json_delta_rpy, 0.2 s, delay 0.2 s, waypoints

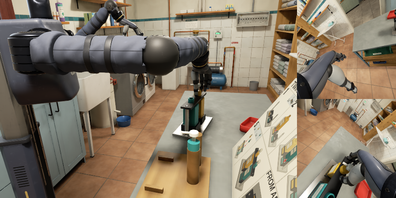R 621 -31 154, 0 -1 -100, 55 83 -1, 47, tips 15 16 125, 21 78 125, 4 77 125, -13 78 122, -28 80 109. L 418 446 346, 0 0 -100, -100 0 0, 96, tips 15 12 123, 21 -106 124, 4 -106 125, -13 -107 122, -28 -104 102. Base. Camera 250 -839 425, 18 93 -32, 98 -21 -5

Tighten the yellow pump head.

{"right": {"position": {"x": -0.2, "y": -1.3, "z": -0.4}, "rotation": {"roll": 0.5, "pitch": -0.2, "yaw": 40.7}, "thumb": {"thumb_x": -0.1, "thumb_y": -0.1, "thumb_z": 0.0}, "middle": {"middle_x": 0.0, "middle_y": -0.2, "middle_z": -0.1}, "ring": {"ring_x": 0.0, "ring_y": -0.6, "ring_z": -0.1}, "little": {"little_x": 0.0, "little_y": -0.5, "little_z": 0.0}}, "left": {"position": {"x": -0.9, "y": -0.2, "z": -0.5}}}
